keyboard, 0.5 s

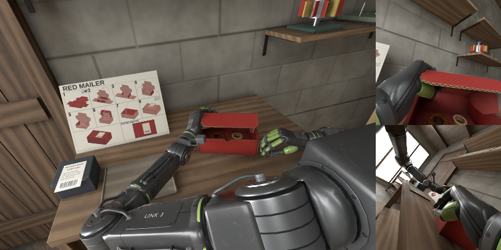R 235 470 467, -77 63 4, -63 -77 3, 0, tips 15 39 125, 21 55 125, 4 54 126, -12 55 122, -28 57 109. L 76 401 617, 79 29 55, 23 69 -69, 5, tips 10 -41 122, 22 -58 126, 4 -63 127, -12 -70 122, -28 -56 109. Base. Camera 1379, -4 57 82, 100 8 0

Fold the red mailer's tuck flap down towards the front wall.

R> a44 f15 s3 e17 j1 L> x5
